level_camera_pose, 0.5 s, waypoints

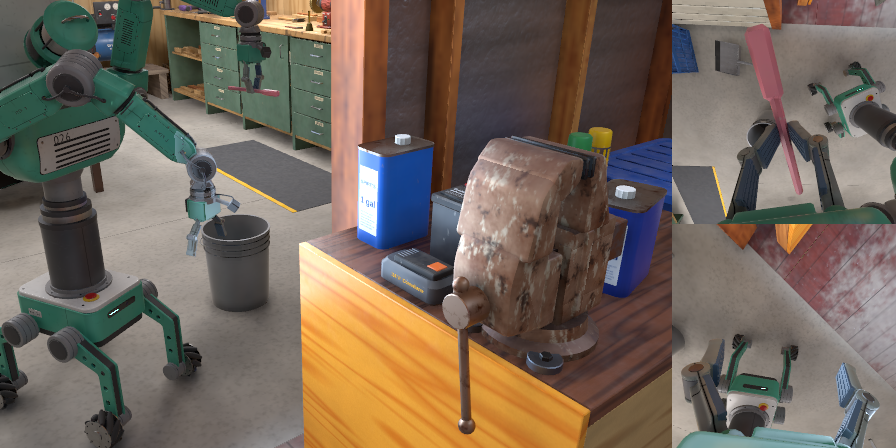R -332 684 1472, 0 100 -1, -41 -1 -91, 116. L -249 364 1901, 0 100 -1, -63 0 -78, 12. Base. Camera 1339, 0 39 92, 100 0 0
R417671618500600499459499409116 L438591725500600499437500422012 B500500500

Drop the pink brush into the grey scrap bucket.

R417671617500600500459500409116 L438591724500600500437500422000 B483517518
